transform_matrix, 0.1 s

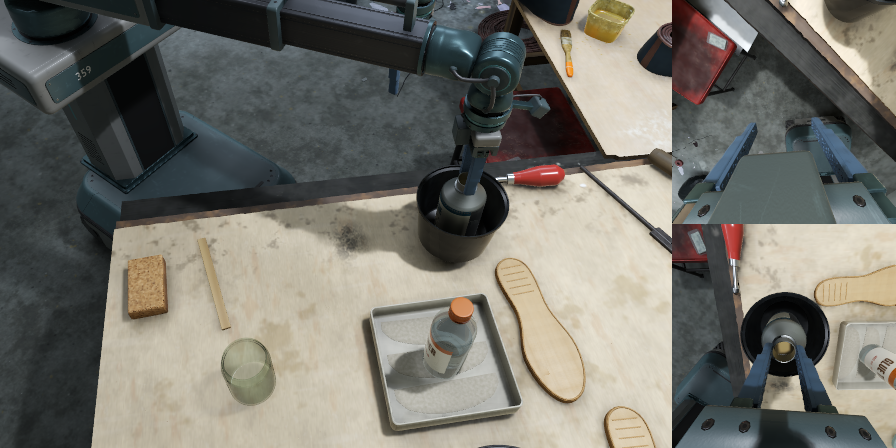R 797 52 161, 1 0 -100, 63 -78 1, 33. L 568 217 161, 0 0 -100, 0 -100 0, 80. Camera 992 -581 894, -35 47 -81, 80 60 0
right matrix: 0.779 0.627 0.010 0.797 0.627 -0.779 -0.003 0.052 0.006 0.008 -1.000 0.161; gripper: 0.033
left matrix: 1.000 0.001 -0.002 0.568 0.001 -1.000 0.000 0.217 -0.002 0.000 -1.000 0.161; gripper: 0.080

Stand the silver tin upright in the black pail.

right matrix: 0.779 0.626 0.010 0.797 0.627 -0.779 -0.003 0.052 0.006 0.009 -1.000 0.157; gripper: 0.000
left matrix: 1.000 0.001 -0.001 0.568 0.001 -1.000 0.000 0.216 -0.001 0.000 -1.000 0.158
